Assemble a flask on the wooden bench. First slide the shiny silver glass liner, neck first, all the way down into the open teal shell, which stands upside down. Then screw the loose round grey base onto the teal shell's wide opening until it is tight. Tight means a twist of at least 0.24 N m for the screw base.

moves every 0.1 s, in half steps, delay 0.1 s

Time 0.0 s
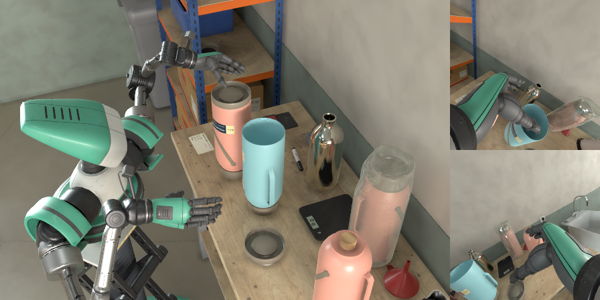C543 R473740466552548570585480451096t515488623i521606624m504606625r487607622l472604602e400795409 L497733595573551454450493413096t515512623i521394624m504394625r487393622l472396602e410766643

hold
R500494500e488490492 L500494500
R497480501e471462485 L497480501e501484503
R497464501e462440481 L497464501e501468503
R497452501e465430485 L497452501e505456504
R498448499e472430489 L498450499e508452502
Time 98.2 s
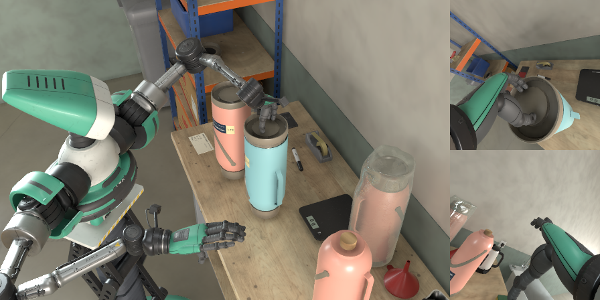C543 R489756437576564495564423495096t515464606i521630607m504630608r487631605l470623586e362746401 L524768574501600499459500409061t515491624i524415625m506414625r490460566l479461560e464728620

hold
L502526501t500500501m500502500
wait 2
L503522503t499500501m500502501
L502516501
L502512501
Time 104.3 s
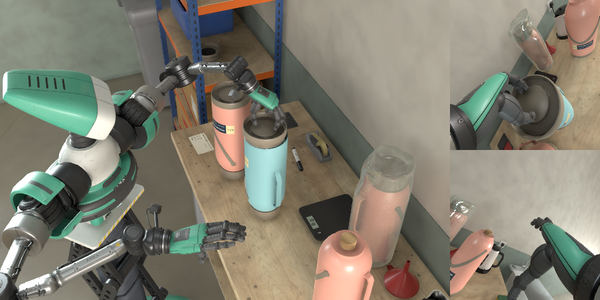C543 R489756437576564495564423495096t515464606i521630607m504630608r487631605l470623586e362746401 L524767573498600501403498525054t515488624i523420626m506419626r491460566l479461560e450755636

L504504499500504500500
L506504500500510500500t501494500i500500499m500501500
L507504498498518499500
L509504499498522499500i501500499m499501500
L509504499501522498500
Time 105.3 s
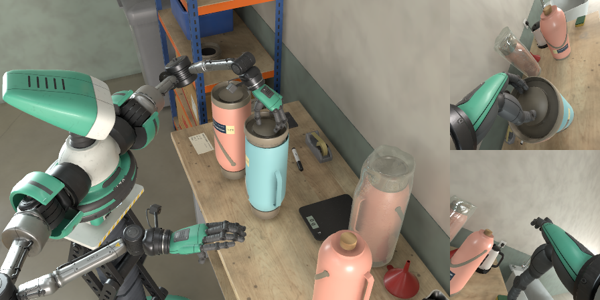C543 R489756437576564495564423495096t515464606i521630607m504630608r487631605l470623586e362746401 L526767572499600500418499558051t517486625i524420625m506420626r491460566l479461560e450755636

L504508501499534497500t496498500
L504508501499534496500
L504510501499530496500t495499500
L503510503501524498500
L503512503500514500500t495499500
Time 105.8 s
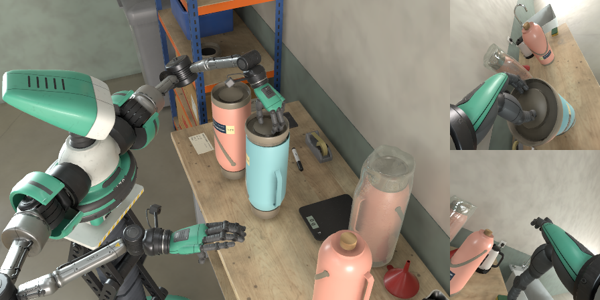C543 R489756437576564495564423495096t515464606i521630607m504630608r487631605l470623586e362746401 L525767571501600501437500578050t517485625i524420625m506420626r491460566l479461560e451754636

Lt495499499
Lt494500499
hold
L503510503
Lt495500500m501499500
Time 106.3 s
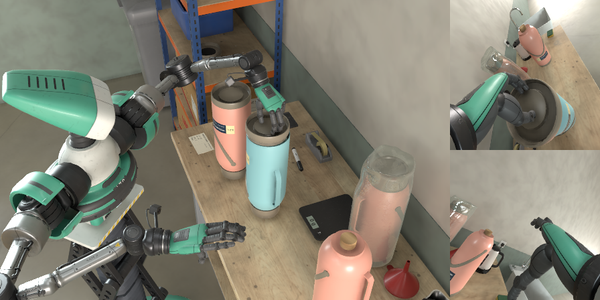C543 R489756437576564495564423495096t515464606i521630607m504630608r487631605l470623586e362746401 L525767571500600501439500579051t515486624i524420625m506420625r491460566l479461560e451754636

L502508501
L499508497
L497508497
L497506497m500499500
L497506497t498499501
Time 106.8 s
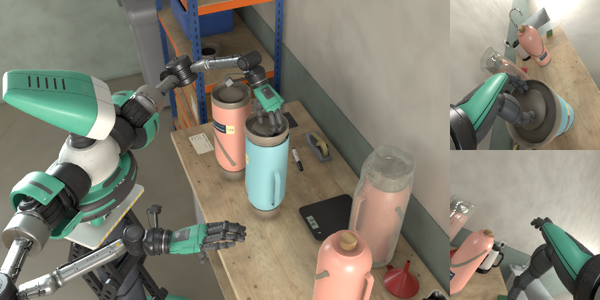C543 R489756437576564495564423495096t515464606i521630607m504630608r487631605l470623586e362746401 L524767570500600501439500579052t513487624i524420625m507420625r491460566l479461560e451754636

L497506497
L498504499
L502500501t499498500
L504496501498498499500t501495499i500504500m499504500
L502488501500490500500t502495499i500505500m499505500
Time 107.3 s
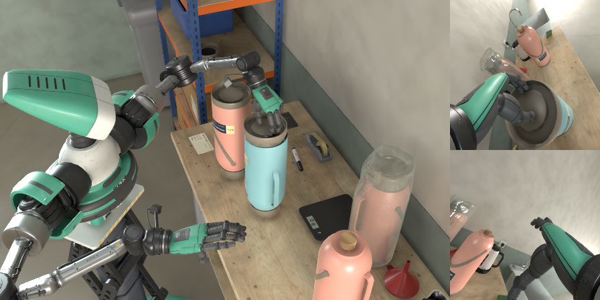C543 R490756437576564495564424495096t515464606i521630607m504630608r487631605l470623586e362746401 L524767570500600500438500579051t513486625i524421625m507420625r491460566l479461560e451754636

L502482501500480500500t502495500i500509501m500509500
L508478496500472500500t501496500i500504500m500505500
L511480493500472500500t501496500i500504500m500505500
L506490494500484500500t501496500i500503500m500503500
L503498499t500499500i500499500m501500500
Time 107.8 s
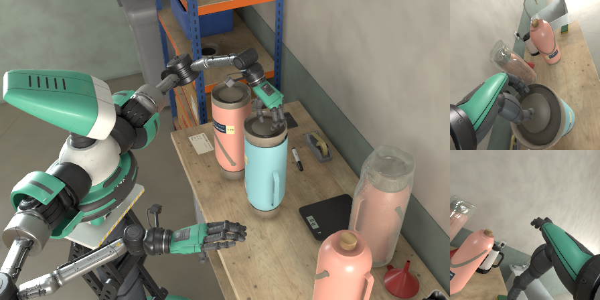C543 R489756437576564495564423495096t515464606i521630607m504630608r487631605l470623586e362746401 L526763569500600500424500565035t515479624i524429625m506429625r491460566l479461560e452752635

Lt501494499i499503500m500503499r500500499l500500499
Lt500499500i500501500m500501500r499500500l501500500
Lt500496500i500502500m500502500
Lt500490498i500505499m500505499r500499498l500499498
L498500499t500500501i500499500m500499500r500500501l500499500
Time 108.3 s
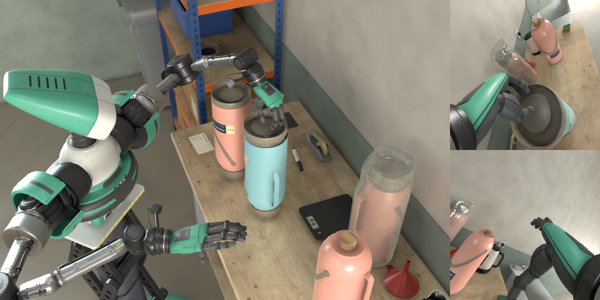C543 R490756438576564495564424495096t515464606i521630607m504630608r487631605l470623586e362746401 L526763569500600500424500565027t515474624i524431625m507431625r490460566l479461559e452752635

L498500499t500503500i500499500m500499500r500500501
Lt500506501m500497501r500500501l500500501
hold
Ll500501500
L500500500500498500500t500498500i500501500m500502500
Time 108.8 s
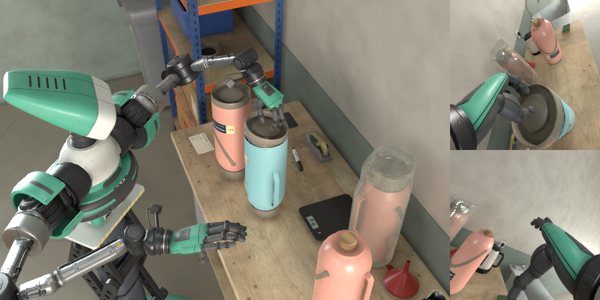C543 R490756438576564495564424495096t515464606i521630607m504630608r487631605l470623586e362746401 L526763569500600500424500565031t515476624i524430625m507430625r490460566l478460559e452752635

L508500501501492503500t500495500i500504500m500505500
L518502502501482503500m500505500
L535504503503470505500t500496500i500504500m500504500
L547504503504458508500t500495499m500502499
L554506503504452508500t499500500i500500501m500501500e524454476
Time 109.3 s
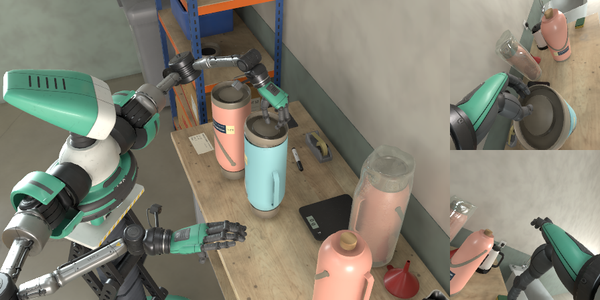C543 R489756438576564495564424495096t515464606i521630607m504630608r487631605l470623586e362746401 L531764569496600501414496551021t515471624i524435625m506435625r490460566l478461559e454749634

L554506501504452508500t500497499i500501499m500502499e528454471
L545500504504460506500t501491498i499505499m500505499r500500498l501499498e526460471
L531504502503472505500t500501501i500501500m500500501r500501500l501500500
L518500502502484501500t500503501m500498501r500500501
Lr500500501l500500501
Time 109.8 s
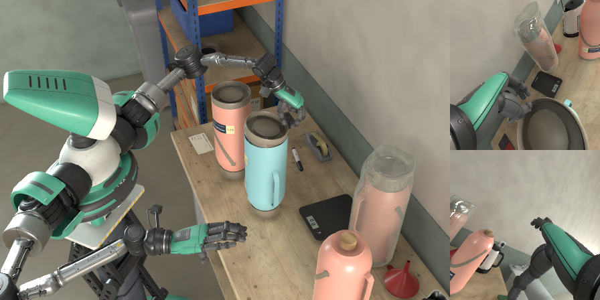C543 R490756437576564495564424495096t515464606i521630607m504630608r487631605l470623586e362746401 L543765570489599502402489516016t515468624i524437625m507437625r490460566l479461559e461738626

hold
L498500499500500500500
hold
L500504500
L498512499
L498522499
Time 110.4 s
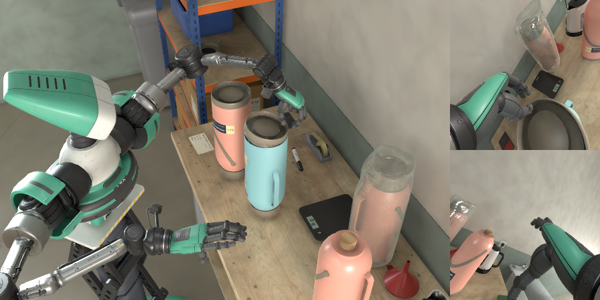C543 R490756437576564495564424495096t515464606i521630607m504630608r487631605l470623586e362746401 L543766570490599502402489516019t515470624i524436625m507436625r490460566l479461559e461739626

L497526497
L496526499
L498522499
L498516499
L498512499
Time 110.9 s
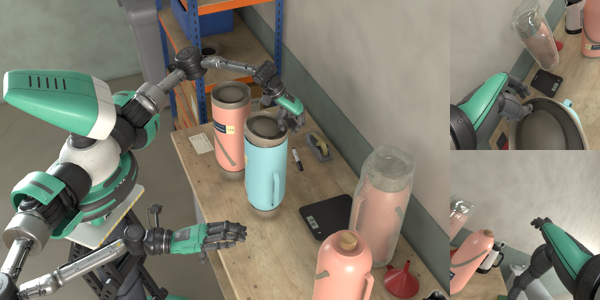C543 R490756438576564495564424495096t515464606i521630607m504630608r487631605l470623586e362746401 L542772570489599502402489516019t515470624i524436625m507436625r490460566l479461559e461741628

hold
hold
Lt500498500i500502500m500502500
Lt500495500i500505500m500505500
Li500505500m500505500
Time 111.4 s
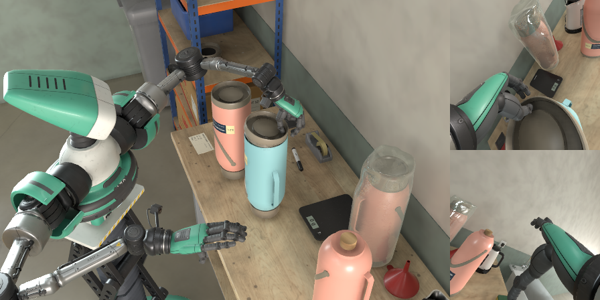C543 R490756437576564495564424495096t515464606i521630607m504630608r487631605l470623586e362746401 L542773570490599502402489516016t515469624i524438626m507438626r490460566l479461559e461742628

Lt500495500i500506500m500506500
Lt500496500i500506500m500506500
Lt500501500i500506500m500506500
Lt500501500i500506500m500506500
Lt500496499i499502499m500501499
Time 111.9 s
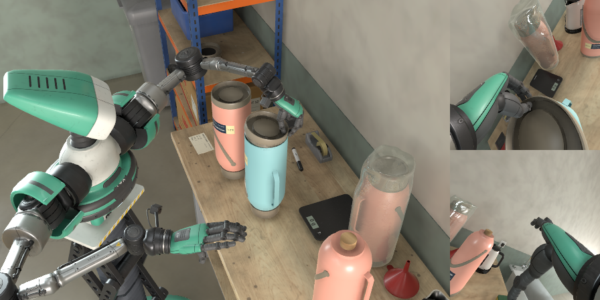C543 R489756438576564495564424495096t515464606i521630607m504630608r487631605l470623586e362746401 L542773570490599502402489516005t515466625i524446626m507446626r490460566l479461559e461742628

Lt502482494i498507497m499506496r500500498l500500499
Lt504467486i496513493m498513492r500500497l500500497
L499500502t505461479i496519490m498518489
Li496519490r500500497l501499497
Li497520490r500500497l501499498
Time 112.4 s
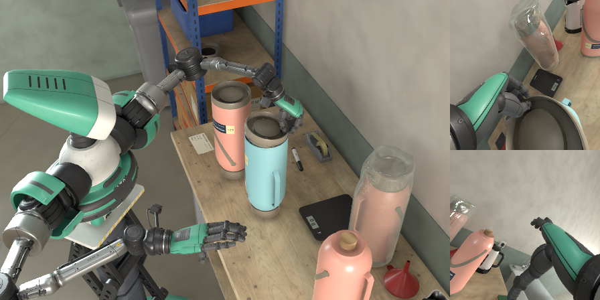C543 R489756438576564495564424495096t515464606i521630607m504630608r487631605l470623586e362746401 L542773570490599502402489516000t515461624i522447625m505447624r490460563l479461556e460742628

Ll501499498
Lr500500497l500500498
Ll500500498
hold
Lr500499497l500499498
hold
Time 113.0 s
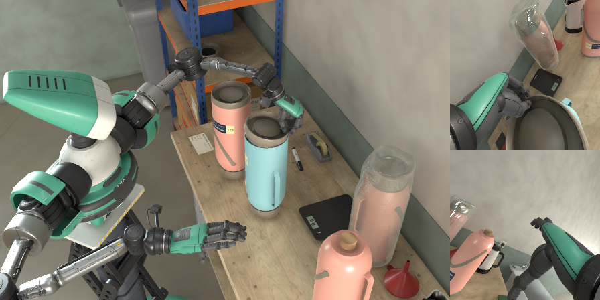C543 R490756438576564495564424495096t515464606i521630607m504630608r487631605l470623586e362746401 L542773570490599502402489516000t516461624i524447625m506447624r490460559l479460553e460742628

hold
L501500498
Lt504464480r499499499l500499499
L501498498
hold
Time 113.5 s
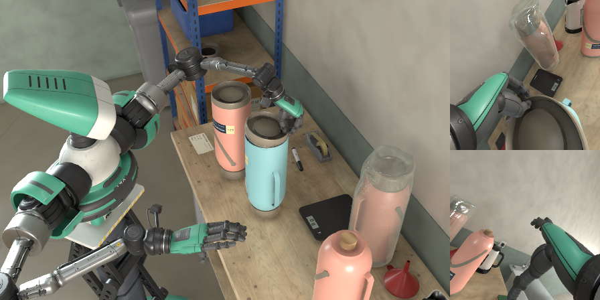C543 R490756438576564495564424495096t515464606i521630607m504630608r487631605l470623586e362746401 L542773570489599502402489516000t516462624i524447625m506447625r490458556l478458551e461742628

hold
L498498499498500493500
L496494501497500484500
L494490500496502480500
L492488498497504478500
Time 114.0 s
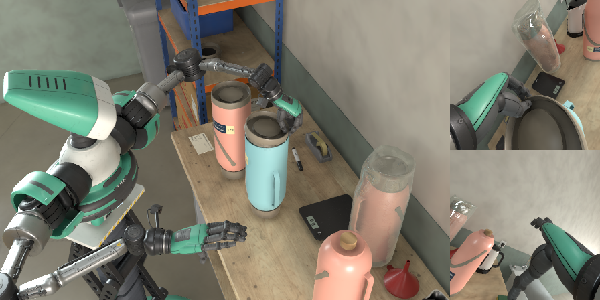C543 R490756437576564495564424495096t515464606i521630607m504630608r487631605l470623586e362746401 L542772570499600501401499517000t515461624i524447625m506447625r490458556l478458551e458745631

L493492496496506480500
L496494494495508482500
L496498492497514489500
L497500491499518496500
L497500489500518500500
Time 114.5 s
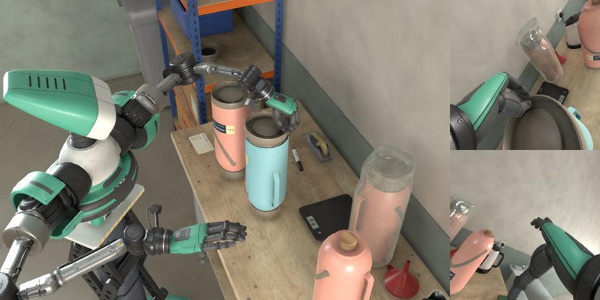C543 R489756438576564495564424495096t515464606i521630607m504630608r487631605l470623586e362746401 L541771568512599497404512527000t516461623i524447625m507447625r490458556l478458551e454750634

L495500488500518500500
L495500488498518499500
L495500490498518499500
L495500490500518500500
L495500490500518500500
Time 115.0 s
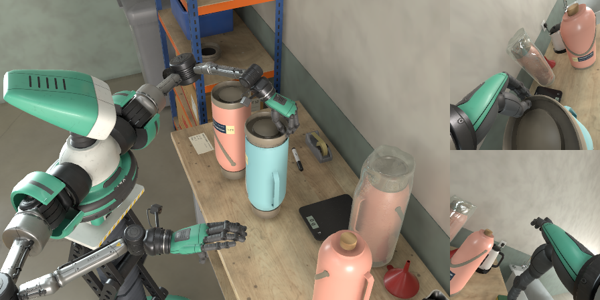C543 R490756438576564495564424495096t515464606i521630607m504630608r487631605l470623586e362746401 L539771565511599495410512543000t515461623i524447625m507447625r490458556l478458551e454751634

L494500487500518500500
L493500489500518500500
L492500491500518500500
L494498492498514499500
L497498497498508499500
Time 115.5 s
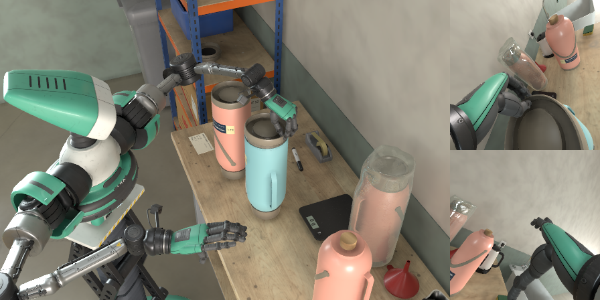C543 R490756437576564495564424495096t515464606i521630607m504630608r487631605l470623586e362746401 L538771562510599493418512557000t516461623i524447625m507447625r490458556l478458551e454751634

hold
hold
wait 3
L497500501t503465480r500499500
hold
hold
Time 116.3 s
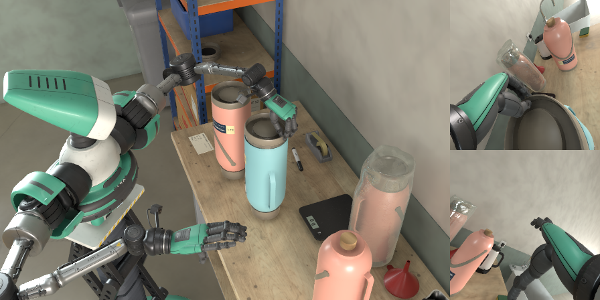C543 R490756437576564495564424495096t515464606i521630607m504630608r487631605l470623586e362746401 L538771562510599493419512557000t515461623i524447625m507447625r490458556l478458551e454751634

L499500502
hold
hold
hold
L500500500
L500502500502500501500
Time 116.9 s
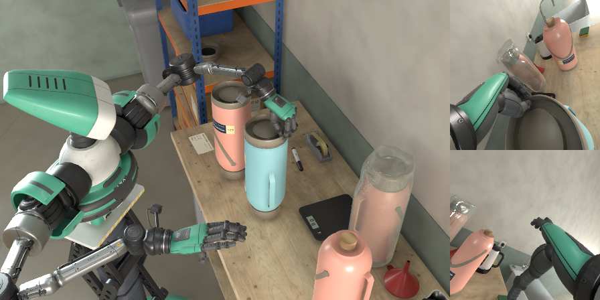C543 R490756438576564495564424495096t515464606i521630607m504630608r487631605l470623586e362746401 L538771562510599493419512557000t515461623i524447625m507447625r490457556l478458551e454751634

L500504500501500503500
L500504500503500503500
L500502500503500503500
Lt502473487i496515493m498514492
L499502502501500503500t500490497i499505498m499505498
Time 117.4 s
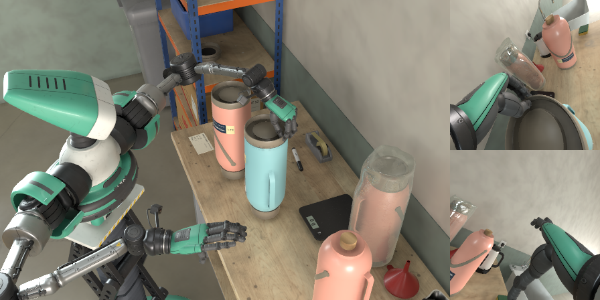C543 R490756437576564495564424495096t515464606i521630607m504630608r487631605l470623586e362746401 L538772562508600495419510558000t515461623i524447625m507447625r490457556l478458551e455750634

Lt500501500i500499500m499500500
Li501499500m498499500
L497502501t500502500i500499500m499498500
Lt500502500i500498500
Lt500506500i500494500m500494500r500501501l500501501
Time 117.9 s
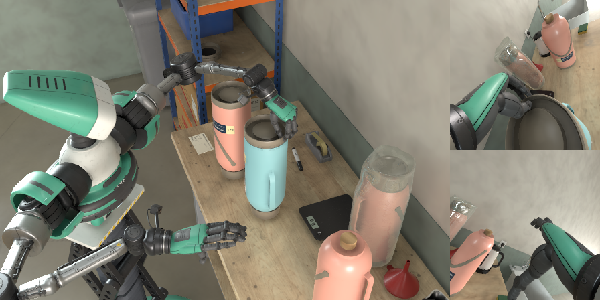C543 R490756437576564495564424495096t515464606i521630607m504630608r487631605l470623586e362746401 L538772562507600495419508558005t516464624i524443626m507444626r490457556l478458551e455750633

Lt500510500i500488499m500489499r500503503l500500503
Lt499511500i500491499r500502506l500501504
Lt499510501i500495500m500495500l501502506
L500498500t499510501i500498500m500498500r500500503
L500494500501498503500t499512501i500498500m500498500r500500502l500501502
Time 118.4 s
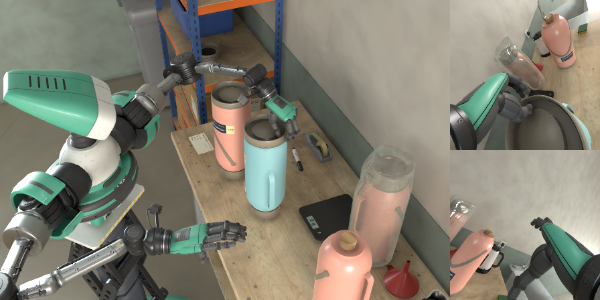C543 R490756437576564495564424495096t515464606i521630607m504630608r487631605l470623586e362746401 L538772562507600495419508558024t515472623i524433625m507434625r490460562l478460557e455750633

L499488502503494505500t499512501i500497500m500497500r500500502l500500502
L499478504504484508500t500516500i500492500m500492500r500500502
L494472504506474508500t501519499i500487500m500487500r500500502
L487476506504458508500t501519499i500488500m500487500r500500502
L482482511503444505500t500505500l501501501
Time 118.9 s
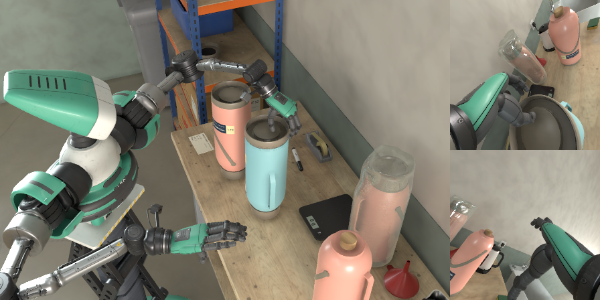C543 R490756438576564495564424495096t515464606i521630607m504630608r487631605l470623586e362746401 L536767563501600499408501540059t515495623i524421625m507421625r490460565l478460559e457746631

L478490516503434503500t500495501
L476494517502428501500t500491501e501482496
L473496519500424500500
L473496519502424501500
L474498517502426501500
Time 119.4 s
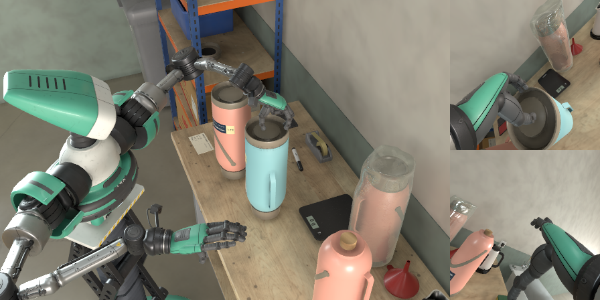C543 R489756438576564495564424495096t515464606i521630607m504630608r487631605l470623586e362746401 L529765568500600500403500474057t515489624i524418625m507417625r490460566l479461560e459742629

L474498517502426501500
L476498517502426501500
L478500516502428501500e520464469
L484504512501436503500e514458471
L489508507501446503500e507450471
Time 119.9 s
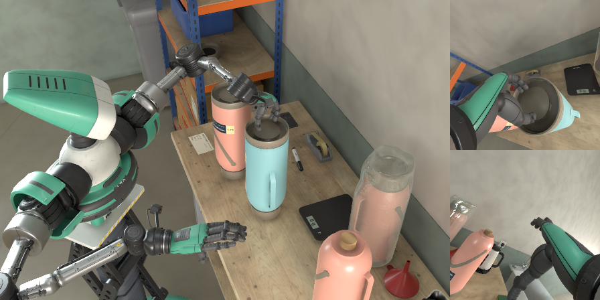C543 R490756437576564495564424495096t515464606i521630607m504630608r487631605l470623586e362746401 L523765572500600500440500420057t515489624i524418625m507417625r490460566l479461560e463733623

L494508504502460501500e504458476
L497504501500474500500e501472484
hold
hold
L499500502500500500500
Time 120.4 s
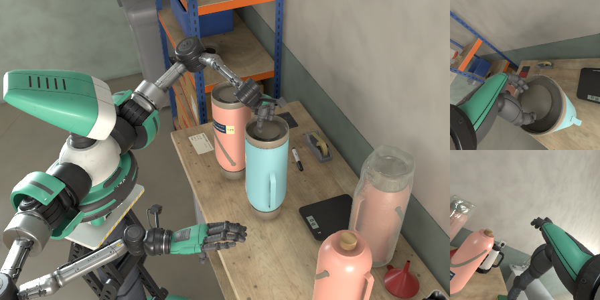C543 R490756437576564495564424495096t515464606i521630607m504630608r487631605l470623586e362746401 L522766573500600500458500409057t515489624i524418625m507417625r490460566l479461560e463727619

hold
L503502499
L509508499499500502500
L513514498
L509518499
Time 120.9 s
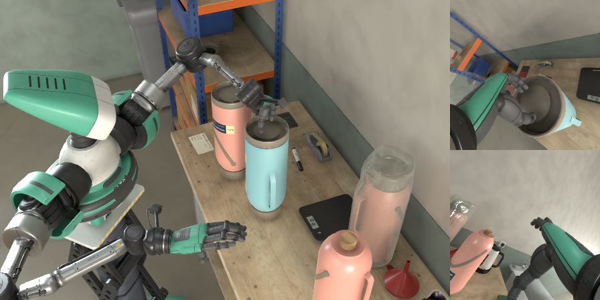C543 R489756437576564495564424495096t515464606i521630607m504630608r487631605l470623586e362746401 L523768573499600500459500409057t515489624i524418625m507417625r490460566l479461560e464727619

L504516499498500499500
L500514500
L497512501500502500500
L500514500499516502500
L500516500499532502500i499500500
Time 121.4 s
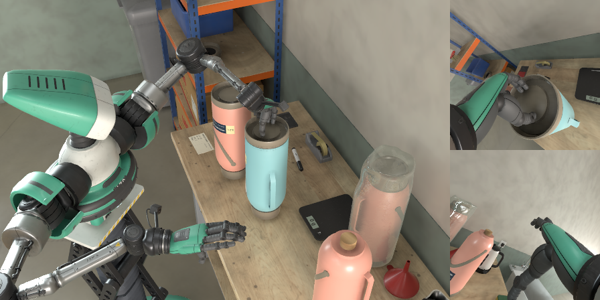C543 R489756437576564495564423495096t515464606i521630607m504630608r487631605l470623586e362746401 L524770572500600500455500411057t516489624i524417625m507417625r490460566l479461560e464728620

L502516501499552502500m499501501e483548539
L502516501499568504500t498500500e479566546
L501516503499568502500i500501501
L499516502499562502500
L500514500501546503500
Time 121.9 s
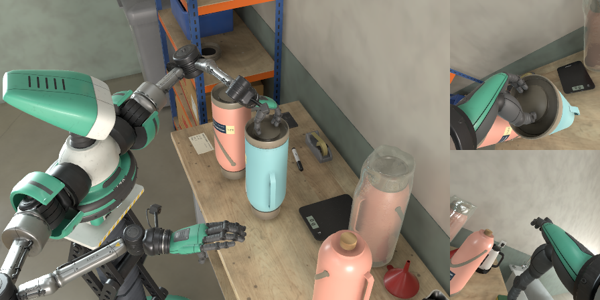C543 R489756437576564495564423495096t515464606i521630607m504630608r487631605l470623586e362746401 L525770572500600500415500447056t516489624i523417626m506417625r490460566l479461560e458742630

L500516500501530504500t498500500m501501501
L500516500499516504500t497500500
hold
hold
L499516502501520504500
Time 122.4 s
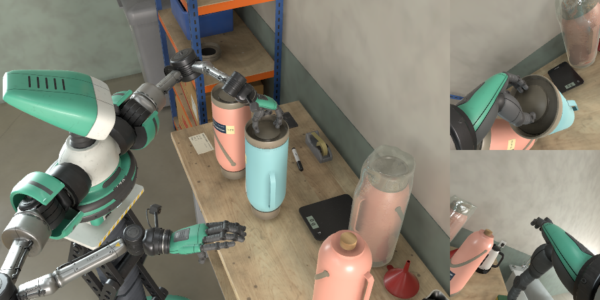C543 R489756437576564495564423495096t515464606i521630607m504630608r487631605l470623586e362746401 L525770572501600500409501459056t515489624i524418626m506417625r490460566l479461560e456745632

L499516502501544503500
L499516502501568503500i500500499
L499516502501588504500
L499516502499598504500t499501500
L499514502499600502500m500502501
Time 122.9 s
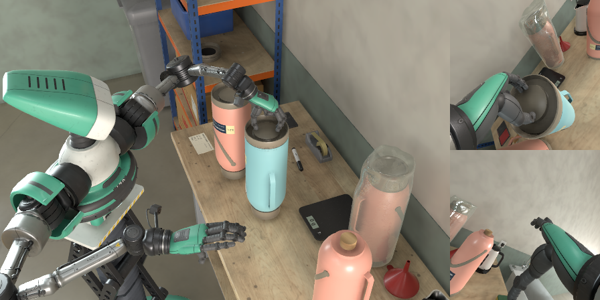C543 R489756437576564495564423495096t515464606i521630607m504630608r487631605l470623586e362746401 L525770572500600500403500523056t514488624i524418625m506417625r490460566l479461560e450757637

L497514501499600502500
L499514502499596502500t499501500m500503501
L499514502499576502500
L499514502501554503500
L499514504501530503500t500501501
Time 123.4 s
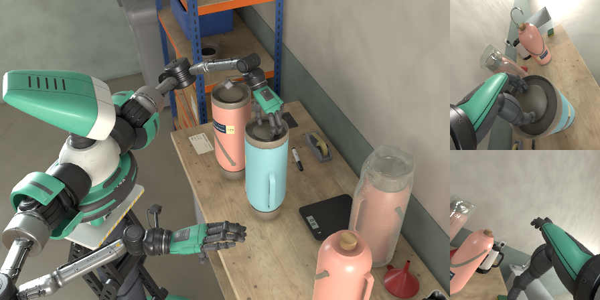C543 R489756437576564495564423495096t515464606i521630607m504630608r487631605l470623586e362746401 L525770572501600500445500583056t514489624i524418625m506417625r490460566l479461560e450756637

hold
hold
L501514504501502503500m501502500
hold
Lt500499500i500502501
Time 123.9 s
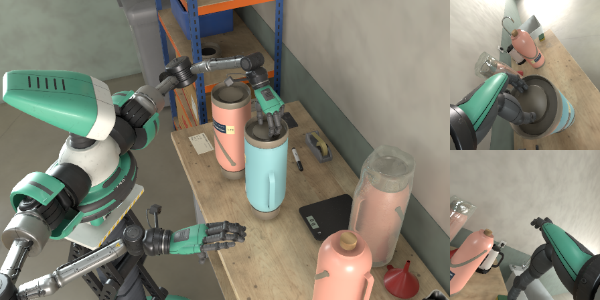C543 R489756437576564495564423495096t515464606i521630607m504630608r487631605l470623586e362746401 L524770572501600500449500586056t515489625i524418625m506418625r490460566l479461560e450755636

L499512504t501494499i500504500m500504499r500499498l500499498
L499504504t501490499i500506500m500505499r500500497l501500497
L501494504499492502500i500505500
L501490503499452502500t501495499i500502500m500501500r500500497l501500497
L500490500502408501500t500506500i500497500m500497501r500500502l500500502
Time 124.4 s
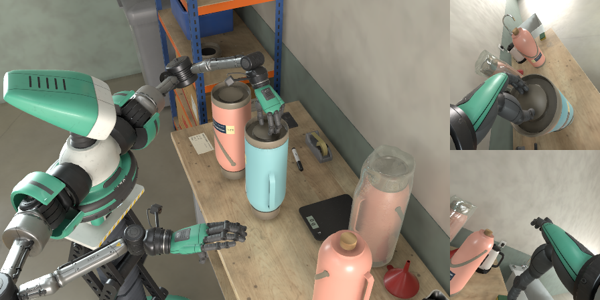C543 R490756438576564495564424495096t515464606i521630607m504630608r487631605l470623586e362746401 L525770573500600500443499582043t515481624i524423625m506423624r490460563l479461557e450755636

L497492497501388498500t500509500i500495500m500495501r500500502l500500502
L497494497501406498500r500499503l500500502
L501496498501452498500t500504500r500500502l500500501
Ll500500501
Lr500500501
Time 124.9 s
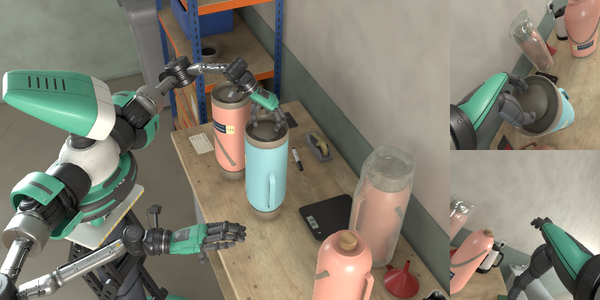C543 R489756437576564495564423495096t515464606i521630607m504630608r487631605l470623586e362746401 L524768572500600500403500525056t515489624i524418625m506418625r490460566l479461559e450755637

hold
hold
hold
L499498497500462500500
L501498498498422499500
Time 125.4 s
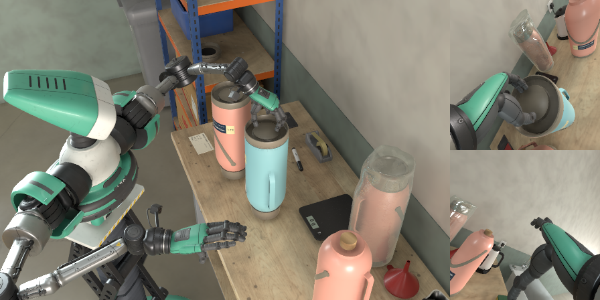C543 R489756438576564495564424495096t515464606i521630607m504630608r487631605l470623586e362746401 L524768572499600500401499515056t515489624i524418625m506418625r490460566l479461559e451754636

L501498498498408499500
L500500500500406500500
L500500500502406501500
L500500500502408501500e547442450
L500502500502416501500e539440450
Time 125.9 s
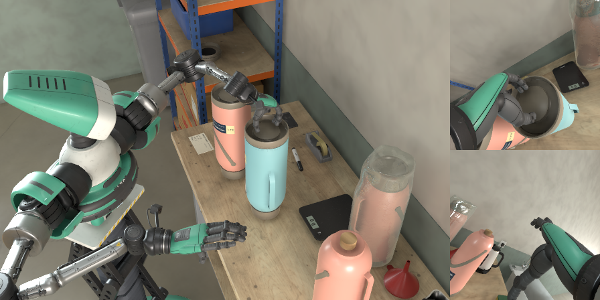C543 R490756437576564495564424495096t515464606i521630607m504630608r487631605l470623586e362746401 L524768572500600499425500434056t515489624i524418625m506418625r490460566l479461559e462741627

L501502498502424501500e527430450
L500506500500442500500e511434459
L499514502500470500500
L499520502500514500500
L499514502499566502500
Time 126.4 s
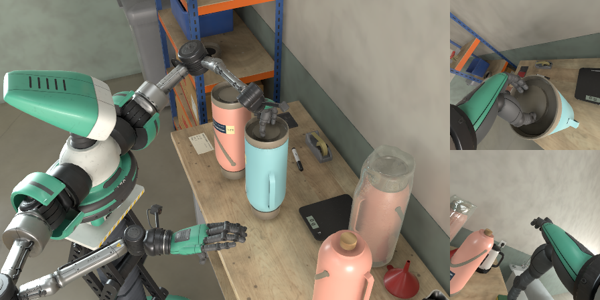C543 R489756437576564495564424495096t515464606i521630607m504630608r487631605l470623586e362746401 L525770572501600500453501412056t516489624i524418625m506418625r490460566l479461559e465731620

L500514500499604502500
L499514502499618502500
L499514502499618502500t499500501
L502512501499618502500
L500512500499620502500i500502500
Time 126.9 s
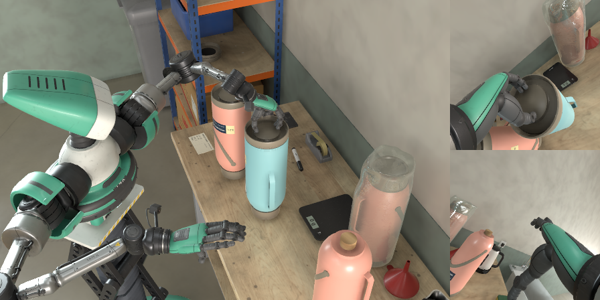C543 R489756438576564495564423495096t515464606i521630607m504630608r487631605l470623586e362746401 L524770572500600500400500494057t516489625i524416625m506418625r490460566l479461559e453752635

L500512500500620500500t498500500m500500501
L499512502500618500500i500503500
L499512502500618500500
L501512503498596499500
L503510503498550499500
